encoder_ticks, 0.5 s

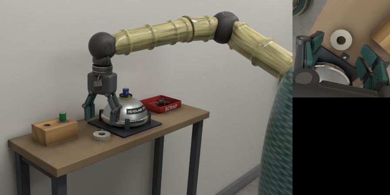R joints 112 11 78 92 111 83 -36, 692 169 73, 1 -1 -100, 92 39 0, 78. Torso joints 504. Camera -164 877 466, 66 -70 -28, -72 -69 5
3323,2173,2933,3098,3309,2988,1642,78,504

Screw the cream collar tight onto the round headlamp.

3313,2171,2926,3104,3298,2972,1656,78,504
